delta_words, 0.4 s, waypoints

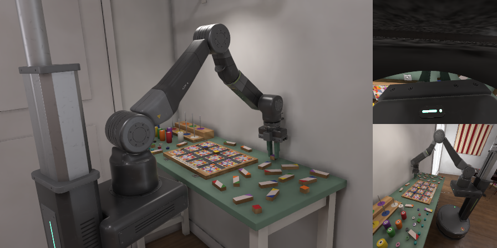R 345 449 1183, 7 100 6, 64 0 -77, 21. Base. Camera 478, -1 24 97, 100 6 0

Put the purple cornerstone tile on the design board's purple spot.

R left 117 up 25 away 13 cw 5 close 21 B500500500
